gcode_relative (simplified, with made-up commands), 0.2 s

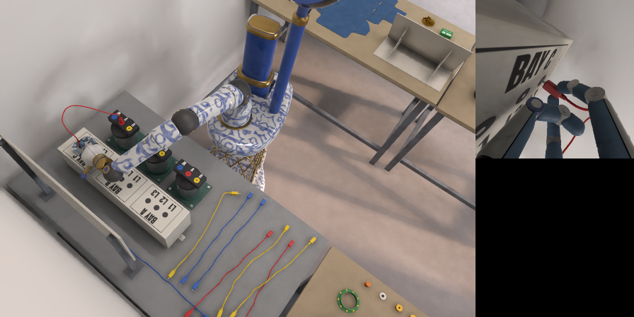R 529 -482 168, -30 -90 -32, -8 -32 95, 20, tips 0 28 100, 13 5 146, -12 4 145. Base. Camera 1003 319 1488, -47 -13 -87, -42 91 8

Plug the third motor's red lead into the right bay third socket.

G91 G1 X0.0 Y0.0 Z0.0 A0.0 B0.0 C0.0 S5.4
M100 (index) 8.8 3.2 2.8
M100 (middle) -8.6 2.9 2.6
